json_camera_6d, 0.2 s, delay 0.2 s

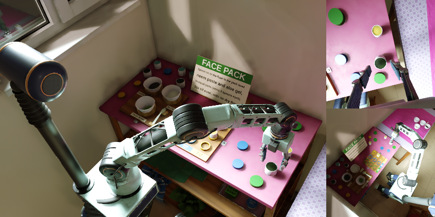R 444 214 1215, 13 69 71, 77 38 -51, 68. Base. Camera 1146, -13 -68 -72
{"arm": {"position": [0.444, 0.214, 1.215], "rotation": [0.623, -0.619, 0.479, 0.771, 0.380, -0.512], "gripper": 0.068}, "base": [0.000, 0.000, 0.000]}

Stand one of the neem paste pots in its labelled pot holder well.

{"arm": {"position": [0.445, 0.216, 1.217], "rotation": [0.623, -0.620, 0.477, 0.770, 0.376, -0.516], "gripper": 0.068}, "base": [0.000, 0.000, 0.000]}
